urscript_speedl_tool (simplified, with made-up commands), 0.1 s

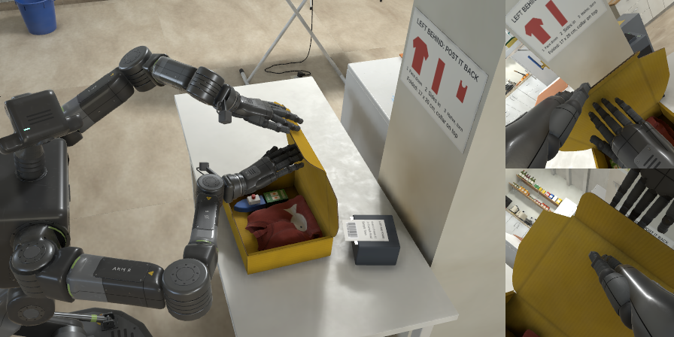R 74 1008 1106, 62 70 35, 61 -71 35, 29, tips 56 104 74, 27 144 97, 5 153 103, -18 145 98, -40 123 85. L 27 882 1113, 16 99 4, -95 16 -25, 26, tips 56 -104 74, 26 -137 104, 4 -153 102, -17 -143 101, -40 -124 84. Base. Camera 1187, 0 66 75, 100 0 0

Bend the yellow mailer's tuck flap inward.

right: speedl(in_tool([-0.006, 0.015, 0.012, 0.00, 0.00, 0.00]), a=5)
right: rq_move(177)
right: set_thumb([0.000, 0.000, 0.000])
right: set_index([0.000, 0.000, 0.000])
right: set_middle([0.004, 0.016, -0.027])
right: set_ring([0.000, 0.000, 0.000])
right: set_little([0.000, 0.000, 0.000])
left: speedl(in_tool([0.000, -0.004, 0.014, 0.00, 0.00, 0.00]), a=5)
left: rq_move(190)
left: set_thumb([0.000, 0.000, 0.000])
left: set_index([0.008, -0.009, -0.012])
left: set_middle([0.000, 0.000, 0.000])
left: set_ring([0.000, 0.000, 0.000])
left: set_little([0.000, 0.000, 0.000])
set_base([0.000, 0.000, 0.00])
